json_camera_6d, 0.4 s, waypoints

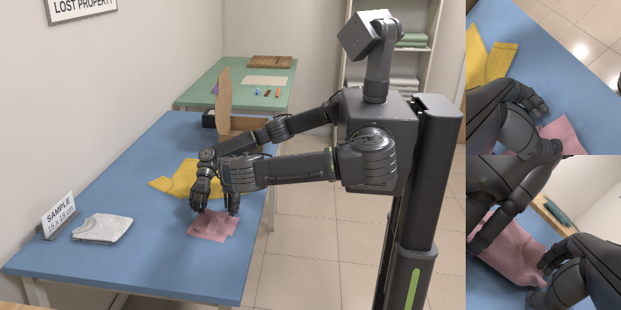R -108 196 1457, -6 99 10, -17 9 -98, 31, tips 13 18 104, 18 61 105, 4 61 105, -11 62 102, -23 63 92. L 5 204 1438, -5 99 10, -18 9 -98, 37, tips 12 -14 104, 17 -64 105, 4 -64 105, -10 -64 102, -23 -66 91. Base. Camera 821, -1 -91 -42
{"right": {"position": [-0.108, 0.196, 1.457], "rotation": [0.983, 0.071, -0.169, -0.175, 0.088, -0.981], "gripper": 0.031, "thumb": [0.013, 0.018, 0.104], "index": [0.018, 0.061, 0.105], "middle": [0.004, 0.061, 0.105], "ring": [-0.011, 0.062, 0.102], "little": [-0.023, 0.063, 0.092]}, "left": {"position": [0.005, 0.204, 1.438], "rotation": [0.982, 0.071, -0.174, -0.180, 0.089, -0.980], "gripper": 0.037, "thumb": [0.012, -0.014, 0.104], "index": [0.017, -0.064, 0.105], "middle": [0.004, -0.064, 0.105], "ring": [-0.010, -0.064, 0.102], "little": [-0.023, -0.066, 0.091]}, "base": [0.000, 0.000, 0.000]}

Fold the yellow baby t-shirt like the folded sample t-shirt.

{"right": {"position": [-0.105, 0.173, 1.462], "rotation": [0.983, 0.072, -0.168, -0.181, 0.229, -0.957], "gripper": 0.031, "thumb": [0.013, 0.017, 0.105], "index": [0.018, 0.061, 0.105], "middle": [0.003, 0.062, 0.105], "ring": [-0.011, 0.061, 0.103], "little": [-0.023, 0.063, 0.092]}, "left": {"position": [0.007, 0.180, 1.443], "rotation": [0.983, 0.069, -0.167, -0.179, 0.230, -0.957], "gripper": 0.038, "thumb": [0.012, -0.014, 0.104], "index": [0.017, -0.065, 0.105], "middle": [0.003, -0.065, 0.105], "ring": [-0.010, -0.064, 0.102], "little": [-0.023, -0.065, 0.091]}, "base": [0.000, 0.000, 0.000]}
